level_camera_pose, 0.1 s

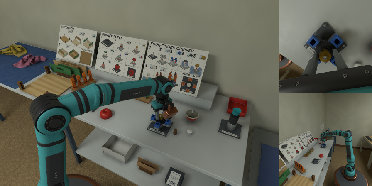R 103 804 814, 0 100 -1, 88 1 48, 42. Base. Camera 891, -2 61 79, 100 3 0
R526701454500600499588501548042 B500500500

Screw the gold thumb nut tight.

R525701454499600500546500589042
